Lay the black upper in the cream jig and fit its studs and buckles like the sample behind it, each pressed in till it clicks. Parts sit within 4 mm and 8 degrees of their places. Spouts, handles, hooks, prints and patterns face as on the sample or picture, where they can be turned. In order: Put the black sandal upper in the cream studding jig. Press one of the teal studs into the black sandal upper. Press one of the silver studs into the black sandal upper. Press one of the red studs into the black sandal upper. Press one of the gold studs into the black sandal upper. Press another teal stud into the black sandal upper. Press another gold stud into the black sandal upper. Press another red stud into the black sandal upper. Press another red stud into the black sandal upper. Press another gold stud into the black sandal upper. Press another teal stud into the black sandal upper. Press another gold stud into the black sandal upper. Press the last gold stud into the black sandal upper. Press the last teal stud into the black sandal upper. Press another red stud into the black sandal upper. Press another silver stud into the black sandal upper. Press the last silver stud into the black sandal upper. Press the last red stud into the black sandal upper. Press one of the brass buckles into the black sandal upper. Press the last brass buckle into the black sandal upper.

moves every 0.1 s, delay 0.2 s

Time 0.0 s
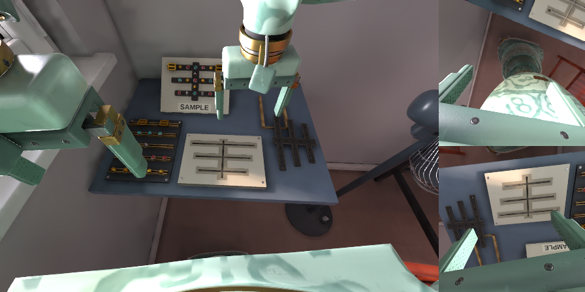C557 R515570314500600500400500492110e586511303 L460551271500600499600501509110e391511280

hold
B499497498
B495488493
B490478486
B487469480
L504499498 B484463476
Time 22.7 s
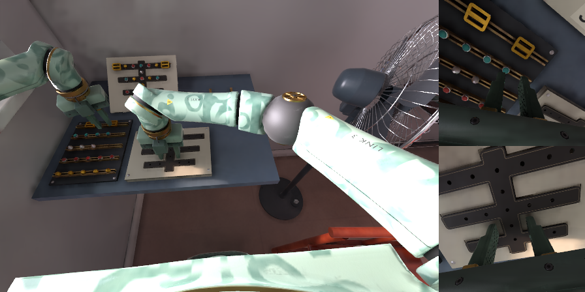C557 R461625320499600500600501509042e531562303 L402616343500600500591500541021e381546276

hold
R500499500500500500473
hold
hold
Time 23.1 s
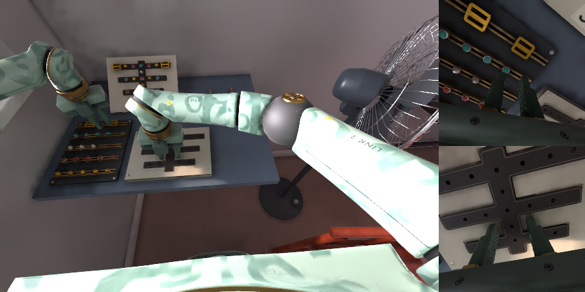C557 R460626320499600500600501509031e530562303 L402616343500600500591500541021e381546276

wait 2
R501498499
hold
R500498500500501499500
R500499501
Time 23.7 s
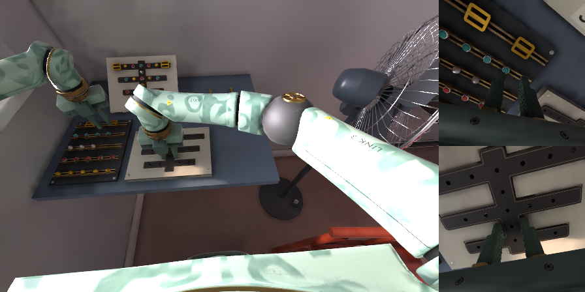C557 R461625320499600500600501509027e531562303 L402616343500600500591500541021e381546276

R500501500
hold
R500501500
R500501500
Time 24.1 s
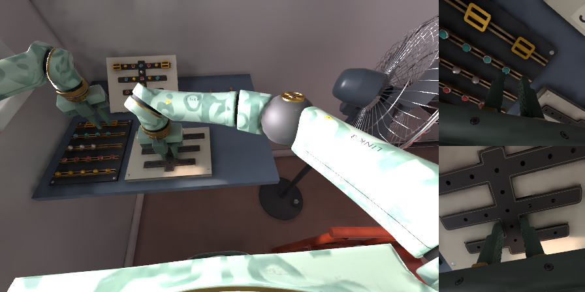C557 R461626320500600499600500508027e530562303 L402616343500600500591500541021e381546276

R500501499
hold
hold
R500500499500500500510
hold
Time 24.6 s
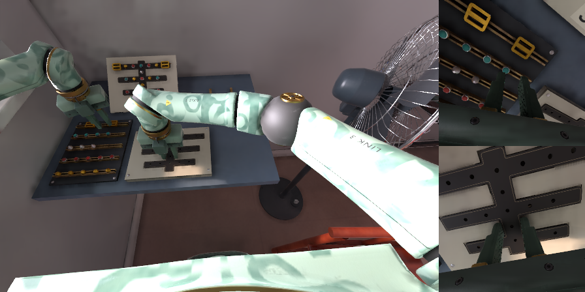C557 R460626321500600500600500508027e530562303 L402616343500600500591500541021e381546276

hold
hold
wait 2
R500497500
R500490500
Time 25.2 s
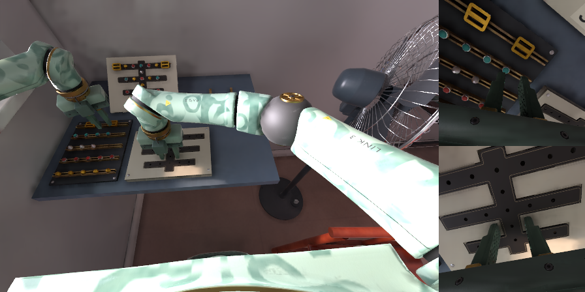C557 R460626320500600500600500508037e530562303 L402616343500600500591500541021e381546276

R503477499
R507463499
R516458499
R529460499
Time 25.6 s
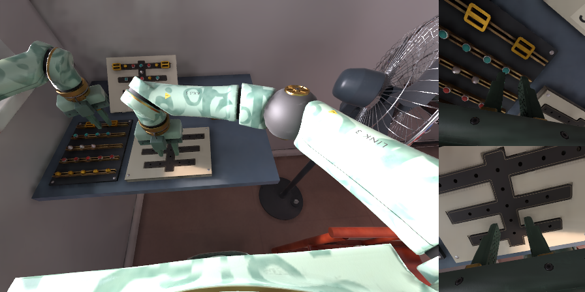C557 R462616320500600500600500508037e532556305 L402616343500600500591500541021e381546276

R540465499500500499540
R546468499500500499540
R548470499499500499540e546486508
R548471498499500499513
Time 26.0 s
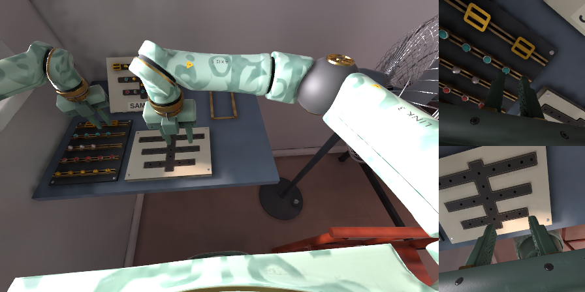C557 R477600320500600501600500508077e549547311 L402616343500600500591500541021e381546276

R547471498
R548471499
R548471499
R548471499
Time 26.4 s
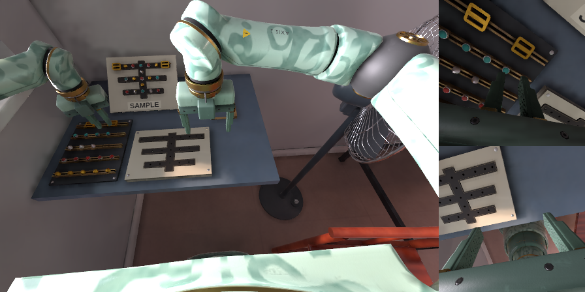C557 R498588320500600501600500508090e569540312 L402616343500600500591500541021e381546276

R546471499
R543473499
R535478498
R524485499
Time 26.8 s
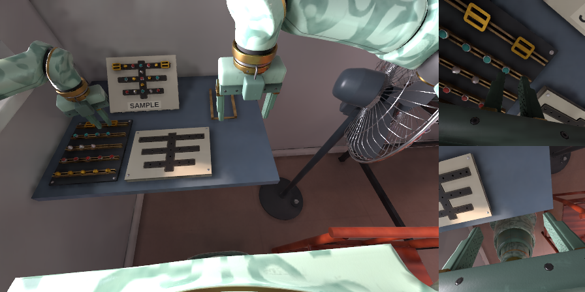C557 R516577320500600500600500508090e584534309 L402616343500600500591500541021e381546276

R514492500
hold
R501499499
hold
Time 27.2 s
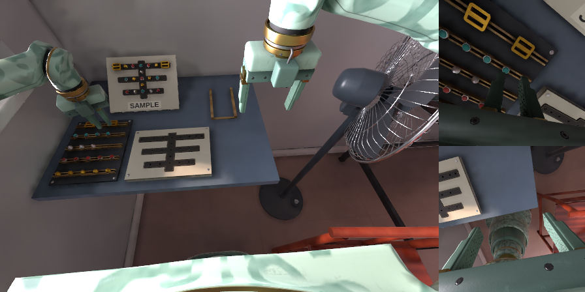C557 R525571319500600500600500508090e594530305 L402616343500600500591500541021e381546276

hold
L499503499
L498508497
L496514496
L495517496
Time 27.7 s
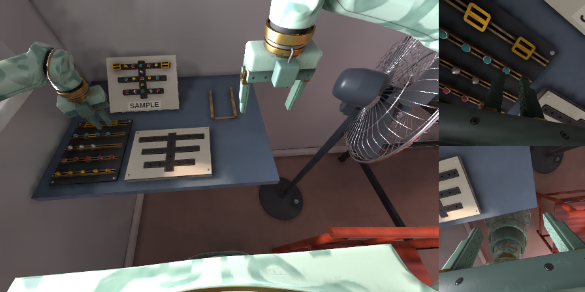C557 R525571319500600500600500508090e594529305 L401618343500600500591500541021e381546276

L497516497
L499513498
L500508499
L500504499
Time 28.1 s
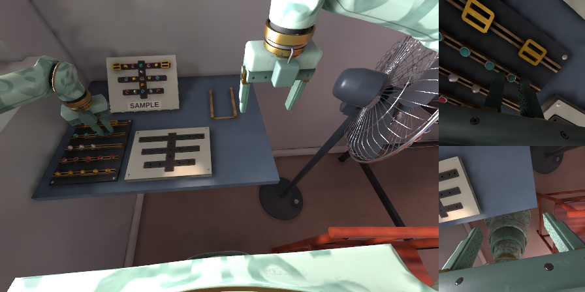C557 R525571319501600500600500508090e594529305 L400625342500600500591500541021e381550275

hold
hold
L500499500500500500479
hold
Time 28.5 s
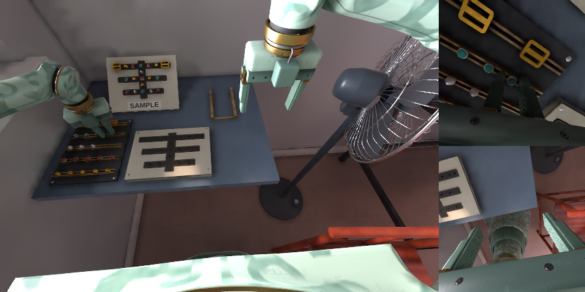C557 R525571319500600500600500508090e594529305 L400626341500600500591500541021e381550275

hold
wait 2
L500494499
L502487499
L508480499500501500500
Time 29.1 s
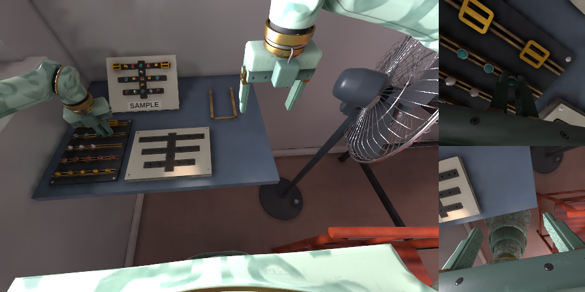C557 R525571319500600500600500508090e594529305 L400626341500600500591500541011e381550275

L517477498500503500500
L531484496500505500500
L544494496500507500500
L549499496500508500500
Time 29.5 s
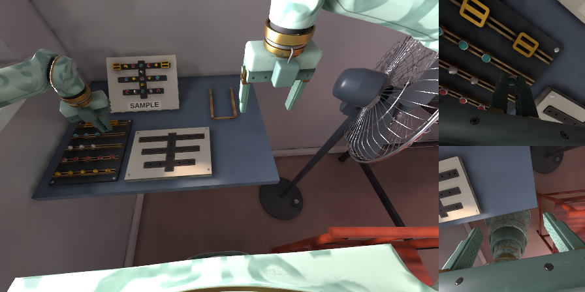C557 R525571319501600500600499508090e594529305 L405617341500600500592500539011e381546276

L549500496500508500500
L549499495500507500500
L549499495500507499500
L549499495500508499500
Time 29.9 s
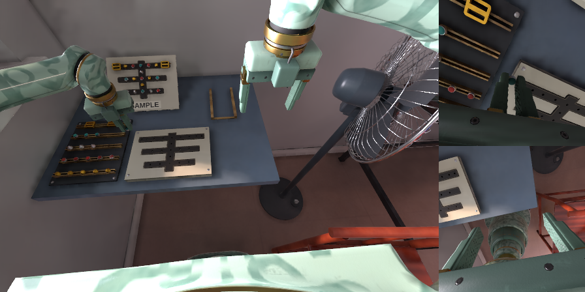C557 R525571319501600500600499508090e594529305 L427617340499600500596500527011e388546283

L548500495500508500500
L544501496500507500500
L537504496500507499500
L523508497500506499500
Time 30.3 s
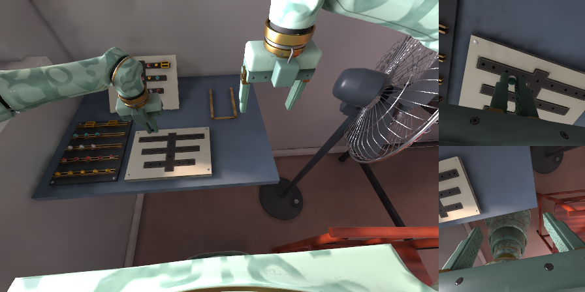C557 R525571319501600500600499508090e594529305 L448617338499600500599501516011e399547291

L510509499500504500500
L502506499500502500500
L500502499
hold
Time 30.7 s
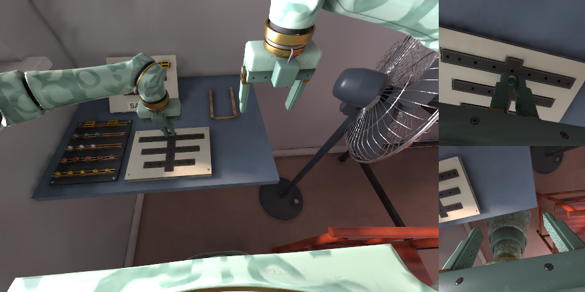C557 R525571319501600500600499508090e594529305 L456620338500600500600500509011e403549293

hold
L499504502
L499507504
L499506502
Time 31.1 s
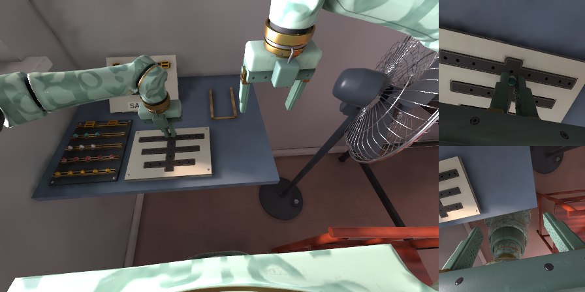C557 R525571319500600500600500508090e594529305 L456621338500600500600500508011e403550293

L500504500
L500505500e500507498
L500506500
L500510499
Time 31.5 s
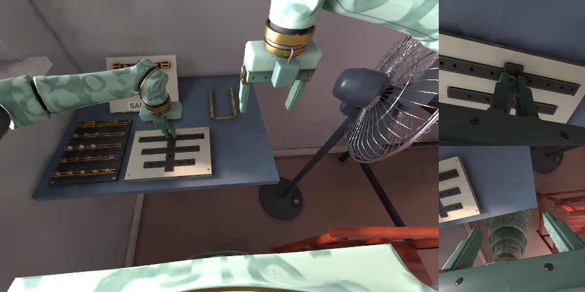C557 R525571319500600500600500508090e594529305 L456624339500600500600500508011e404552293

L500512500
L500513499
hold
hold
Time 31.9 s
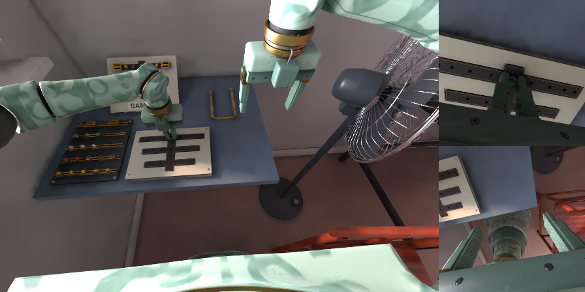C557 R525571320500600500600500508090e593530305 L456626340500600501600500508011e404553294

hold
L500505499
L500501499500501500510
L500500499500500500508
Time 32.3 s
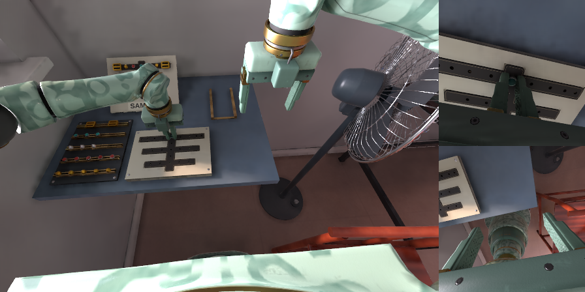C557 R525571320500600500600500508090e593530305 L456626339500600500600500508011e404553293

L500500499500500499500
hold
L500499500
L500494500
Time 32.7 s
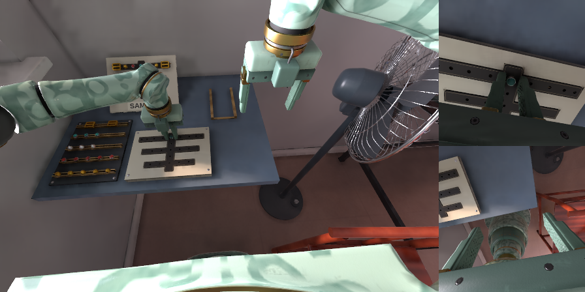C557 R525571319500600500600500508090e594529305 L456626339500600500600500508019e404553293

L498488499
L485484497
L471484496500500500503
L458490494500498500500
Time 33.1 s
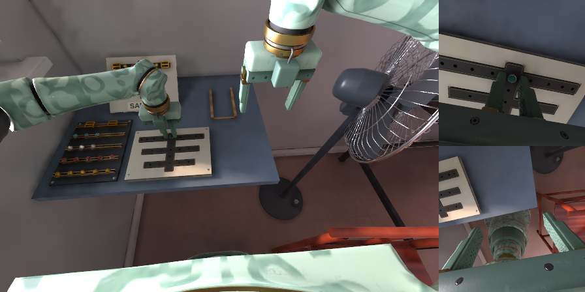C557 R525571319500600500600500508090e593529305 L453621338500600500600500508019e401550291

L451497493500496500500
L449500493500494500500
L448500493500492501500
L448500492500491501500
